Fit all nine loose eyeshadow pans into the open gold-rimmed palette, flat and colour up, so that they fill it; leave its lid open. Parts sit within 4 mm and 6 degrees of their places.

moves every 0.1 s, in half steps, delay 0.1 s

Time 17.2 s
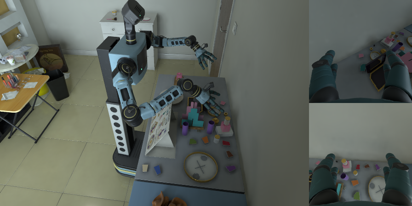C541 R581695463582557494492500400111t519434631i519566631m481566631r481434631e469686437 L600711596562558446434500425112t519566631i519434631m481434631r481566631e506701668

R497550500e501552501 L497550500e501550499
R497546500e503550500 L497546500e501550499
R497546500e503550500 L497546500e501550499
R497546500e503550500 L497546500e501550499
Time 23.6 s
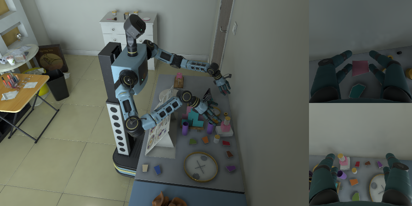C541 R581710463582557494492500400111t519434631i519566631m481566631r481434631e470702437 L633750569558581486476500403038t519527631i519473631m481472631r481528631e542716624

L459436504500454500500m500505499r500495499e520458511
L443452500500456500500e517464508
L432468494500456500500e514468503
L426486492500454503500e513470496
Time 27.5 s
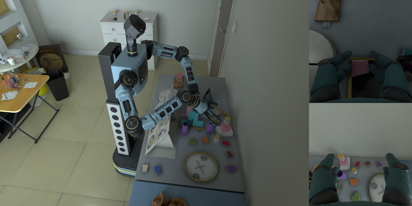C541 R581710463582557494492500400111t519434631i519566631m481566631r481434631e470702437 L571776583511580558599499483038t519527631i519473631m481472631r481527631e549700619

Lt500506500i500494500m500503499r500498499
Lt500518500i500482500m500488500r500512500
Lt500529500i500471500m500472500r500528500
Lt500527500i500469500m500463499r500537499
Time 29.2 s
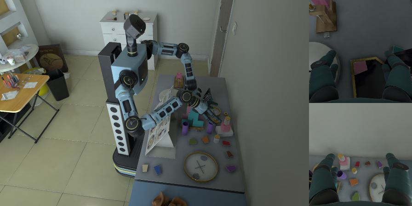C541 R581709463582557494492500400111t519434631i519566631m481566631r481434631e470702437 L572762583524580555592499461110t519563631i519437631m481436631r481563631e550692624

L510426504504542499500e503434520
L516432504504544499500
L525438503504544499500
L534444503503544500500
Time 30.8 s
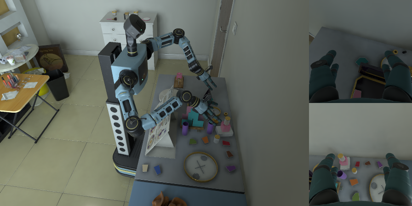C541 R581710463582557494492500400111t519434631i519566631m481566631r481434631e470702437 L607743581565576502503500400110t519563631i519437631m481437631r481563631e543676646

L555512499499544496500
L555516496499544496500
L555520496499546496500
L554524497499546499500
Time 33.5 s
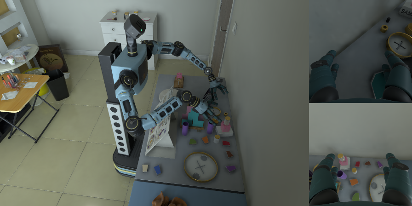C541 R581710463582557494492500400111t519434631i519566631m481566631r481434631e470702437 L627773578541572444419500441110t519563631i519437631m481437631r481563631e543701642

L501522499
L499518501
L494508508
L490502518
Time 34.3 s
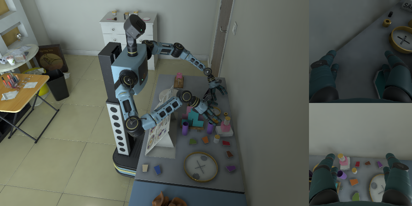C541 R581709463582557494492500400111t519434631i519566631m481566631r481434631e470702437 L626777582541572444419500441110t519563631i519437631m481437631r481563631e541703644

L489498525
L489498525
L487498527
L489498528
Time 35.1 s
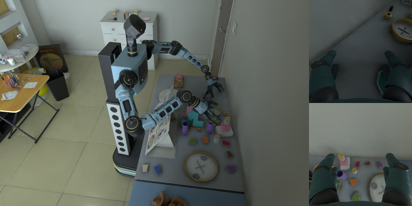C541 R581709463582557494492500400111t519434631i519566631m481566631r481434631e470702437 L622777592541572444419500441110t519563631i519437631m481437631r481563631e537702651

L487498527
L487498524
L492492514
L497486503
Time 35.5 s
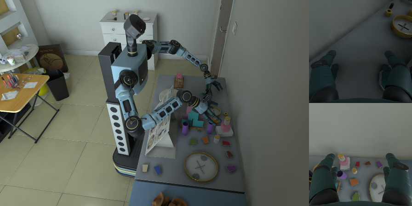C541 R581709463582557494492500400111t519434631i519566631m481566631r481434631e470702437 L620777596541572444419500441110t519563631i519437631m481437631r481563631e535702654

L500478500
L497474503
hold
L497490503
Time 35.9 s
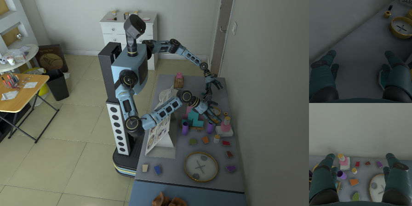C541 R581710463582557494492500400111t519434631i519566631m481566631r481434631e470702437 L620773597541572444419500441110t519563631i519437631m481437631r481563631e534700656

hold
hold
hold
L499480499t500494500i500506500m500506500r500494500
L499462499500498500500t500488500i500512500m500512500r500488500
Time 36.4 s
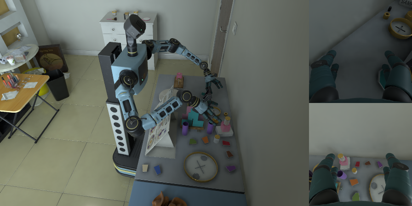C541 R581710463582557494492500400111t519434631i519566631m481566631r481434631e470702437 L620772597541572444419500441108t519561631i519438631m481438631r481562631e534699656

L500452497501494501500t500488500i500512500r500488500
L499458496506488506500t500488500i500511500m500511500r500489500e508460503
L500472494511480508500t500495500i500511500m500511500r500490500
L500486494514474511500t500495500i500504500m500504500r500496500
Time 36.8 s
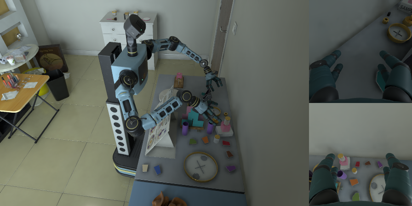C541 R581709463582557493492500400111t519434631i519566631m481566631r481434631e470702437 L621765596542574447422500437082t519548631i519450631m481450631r481550631e535693657

L500498494514470514500t500496500i500504500m500504500r500496500
L499506496514468514500t500497500i500504500m500504500r500496500
L487524499511476511500t500487500i500521499m500520499r500479499
L476540501t500496500i500505500m500505500r500495500
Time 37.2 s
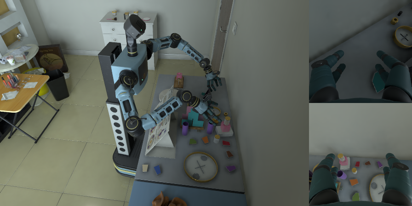C541 R581710463582557493492500400111t519434631i519566631m481566631r481434631e470702437 L621766596544582463436500423066t519541631i519460632m481459632r481541632e538688654

L477548500t500502500i500497500m500498500r500503500
L486544494
L494528494
hold
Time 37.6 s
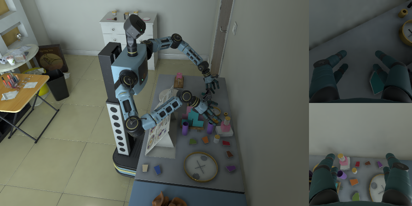C541 R581709463582557493492500400111t519434631i519566631m481566631r481434631e470702437 L618774595544583465437500422068t519542631i519458632m481459632r481542632e539690653

hold
hold
L497510500
L499520499
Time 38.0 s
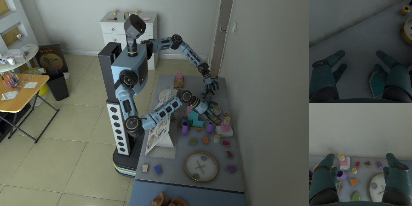C541 R581709463582557494492500400111t519434631i519566631m481566631r481434631e470702437 L618775595544583465437500422070t519543631i519457632m481458632r481543632e539691652

L499522499
L499516501
L492506503
L483502509
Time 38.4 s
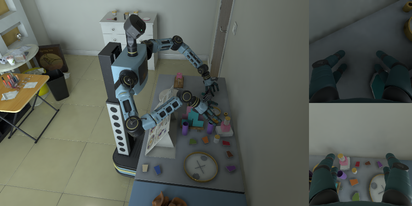C541 R581710463582557494492500400111t519434631i519566631m481566631r481434631e470702437 L618779595544583465437500422070t519543631i519457632m481458632r481543632e540692651

L479498513
L477498514
L477498514
L479500513
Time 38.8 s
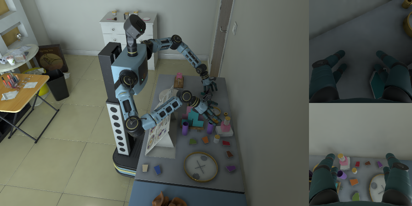C541 R581709463582557494492500400111t519434631i519566631m481566631r481434631e470702437 L614779597544583465437500422070t519543631i519457632m481458632r481543632e538691655

L479500513
L477498511
L477498514
L479498513
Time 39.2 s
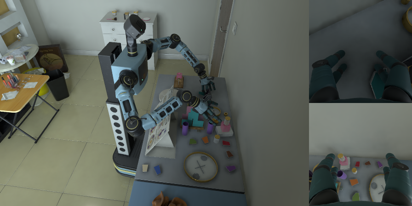C541 R581710463582557494492500400111t519434631i519566631m481566631r481434631e470702437 L611779600544583465437500422070t519543631i519457632m481458632r481543632e535691658

L487494507
L494486500
L497478500e501484501
L496474501e499484504
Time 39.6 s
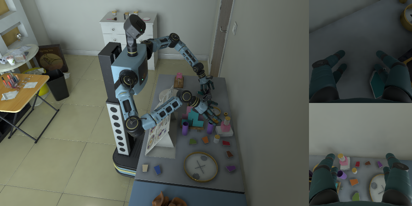C541 R581710463582557494492500400111t519434631i519566631m481566631r481434631e470702437 L609777601544583465437500422070t519543631i519457632m481458632r481543632e534689659

L494480503
L496490501
hold
hold
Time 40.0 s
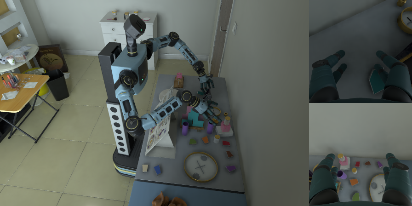C541 R581710463582557494492500400111t519434631i519566631m481566631r481434631e470702437 L609775601544583465437500422070t519543631i519457632m481458632r481543632e534688660

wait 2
L496480501499494499500t500495500i500504500m500504500r500496500
L492462500499488499500
L475462500499480499500
L456474496499474499500t500496500i500504500m500504500r500496500
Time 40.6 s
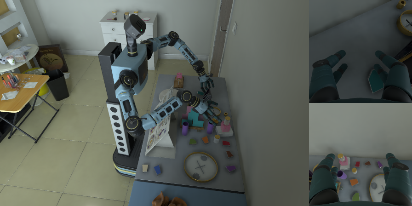C541 R581710463582557494492500400111t519434631i519566631m481566631r481434631e470702437 L608771601546582466441500419063t519539631i519460632m481460632r481540632e531687663

L441490494497470497500t500499500i500500499m500501500r500500499
L435502492499472496500t500492499i500512498m500513498r500487498
L442512490499478496500t500499500i500503500m500502500r500497500
L456518487497484497500t500491499i500513499m500512498r500487499
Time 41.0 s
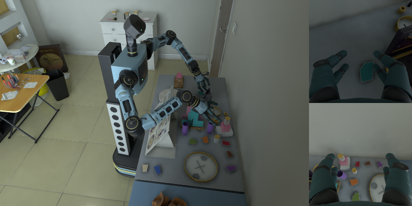C541 R581709463582557494492500400111t519434631i519566631m481566631r481434631e470702437 L597770600553581475457500410051t519533631i519467631m481468631r481533631e527688667

L475516492t500502500i500497500m500496500r500503500
Lt500503500
hold
hold
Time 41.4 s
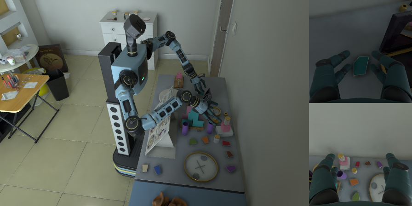C541 R581710463582557494492500400111t519434631i519566631m481566631r481434631e470702437 L594772599554581476460500408054t519535631i519465631m481466631r481534631e526690667

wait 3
L499500501
L499502501
hold
hold
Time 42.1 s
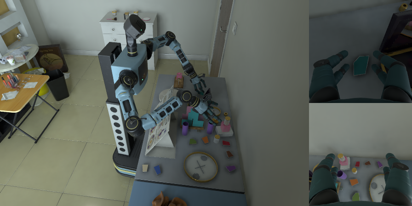C541 R581709463582557494492500400111t519434631i519566631m481566631r481434631e470702437 L594772599554581476460499408056t519536631i519464631m481464631r481535631e526690667

hold
L499518499501500501500t500495500i500505500m500505500r500495500
L499536499
L500542500t500495500m500505500
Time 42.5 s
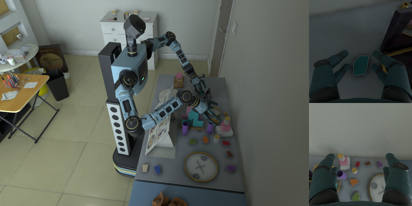C541 R581709463582557493492500400111t519434631i519566631m481566631r481434631e470702437 L594776599553581477460500408048t519532631i519468631m481468631r481532631e528691666

L499530499t500495500i500505500m500505500r500495500
L499516501t500495500i500505500m500505500
Lr500496500
Lt500493499i500510499m500511498r500490499
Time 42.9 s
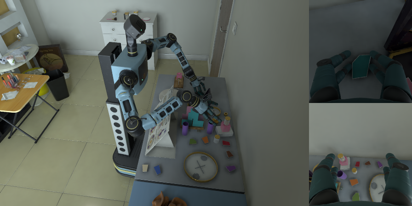C541 R581709463582557494492500400111t519434631i519566631m481566631r481434631e470702437 L594779599554581477460500408039t519527631i519472631m481471631r481529631e529692665

Lt500486496i500521494m500523493r500478494
Lt500484494i500525491m500528490r500473491
Lt500505501i500494501m500501500r500500501
hold
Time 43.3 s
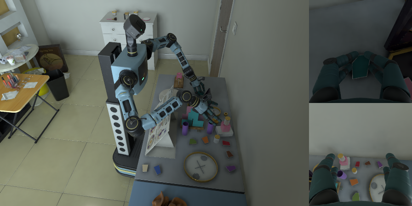C541 R581709463582557494492500400111t519434631i519566631m481566631r481434631e470702437 L594779599554581477460500408016t519518629i519486627m481473631r481527631e529692665

Lt500512504
Li500492502m500502500r500499500
L500496500
L497484500
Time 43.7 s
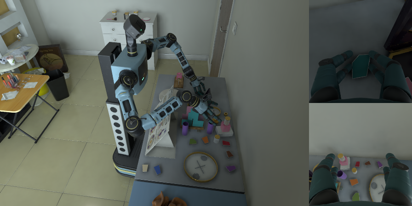C541 R581710463582557494492500400111t519434631i519566631m481566631r481434631e470702437 L594779599553581477460500408036t519526631i519474631m481472631r481528631e529692665

L496470499501498499500m500503500
L492448497501494499500
L489430497500490500500m500504500r500498499e490472513
L482412490499480499500r500497499
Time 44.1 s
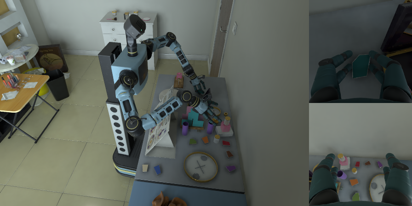C541 R581709463582557494492500400111t519434631i519566631m481566631r481434631e470702437 L593771598554581479463500407036t519526631i519474631m481472631r481528631e527690667

L475412477499474499500
L465464456500474500500
L459522436500480500500m500504499r500496499
L465550419500488500500
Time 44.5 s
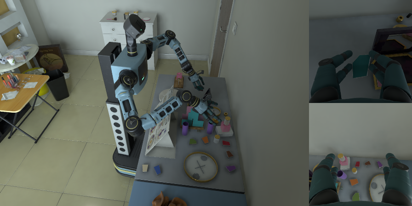C541 R581709463582557493492500400111t519434631i519566631m481566631r481434631e470702437 L588763592557581487477500403036t519526631i519474631m481473632r481528631e530689664

L474544415
L483534429r500495500
L489530449m500505499
L493520473
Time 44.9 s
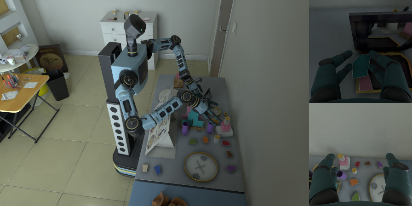C541 R581710463582557494492500400111t519434631i519566631m481566631r481434631e470702437 L585771579558581488480500402036t519526631i519474631m481473631r481528631e538694653

Lr500495499
L499500499
Lr500494499
hold
L499500501m500505498r500494498
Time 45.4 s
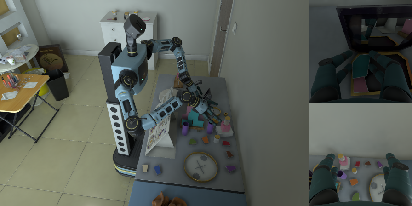C541 R581710463582557494492500400111t519434631i519566631m481566631r481434631e470702437 L584772577558581488480500402036t519526631i519474631m481473631r481527632e539695652

L500504503499502496500
L501510504499504493500m500506498r500494498
L501518504e500504500
L499520501r500494499e504504493
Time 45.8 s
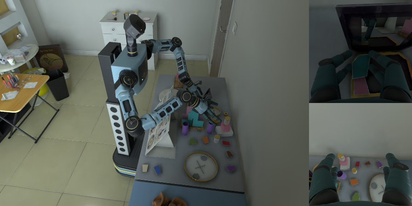C541 R581709463582557494492500400111t519434631i519566631m481566631r481434631e470702437 L585775578560579486478500402036t519526631i519474631m481473631r481527631e538696652

L496514499
L493506499
Lm500507499r500493499
L496500501
